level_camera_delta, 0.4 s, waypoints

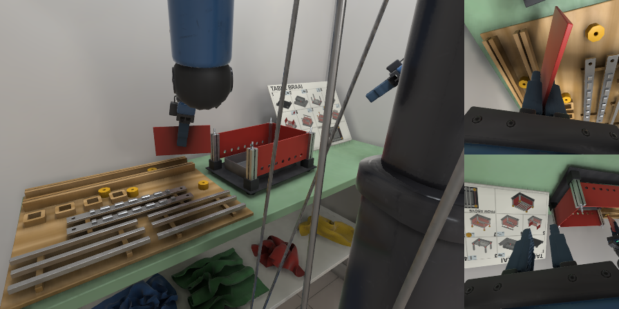R 452 110 833, -62 70 35, -49 0 -87, 26. L -153 235 738, -18 98 -3, 17 0 -98, 7. Base. Camera 362, 0 35 94, 100 0 0

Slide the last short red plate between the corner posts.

R500500500 L562465494500551500493 B500500500
